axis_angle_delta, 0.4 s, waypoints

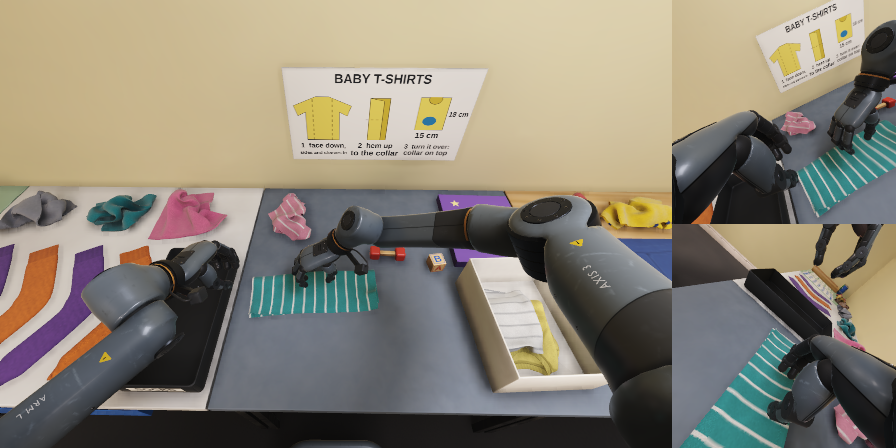R 519 51 73, 1 0 -100, -6 100 0, 45, tips 16 16 124, 26 78 124, 6 78 124, -15 78 121. L 452 227 212, 16 -27 -95, -99 0 -17, 25, tips 17 -26 124, 25 -67 125, 6 -67 125, -14 -67 121. Base. Head 0 49. Camera 128 0 739, 66 0 -75, 0 -100 0

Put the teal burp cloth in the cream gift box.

right position: 0.0 1.0 -5.6; rotation: -0.02 -0.42 0.91 0.4; gripper: 4.5; thumb: 0.0 0.1 0.0; index: 0.0 0.0 0.0; middle: 0.0 0.0 0.0; ring: 0.0 0.0 0.0
left position: 0.0 0.0 0.0; gripper: 2.4; thumb: 0.0 0.0 0.0; index: 0.0 0.0 0.0; middle: 0.0 0.0 0.0; ring: 0.0 0.0 0.0
base: 0.0 0.0 0.0
head: -0.1 0.0
